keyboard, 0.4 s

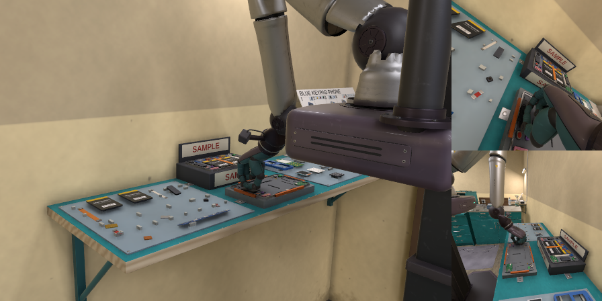R 71 335 1049, 0 100 0, -56 0 83, 0, tips 17 40 106, 19 50 107, 6 44 65, -10 42 58, -21 41 53. Base. Camera 355, 1 21 98, 100 -3 0

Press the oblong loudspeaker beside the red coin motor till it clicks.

> r16 s1
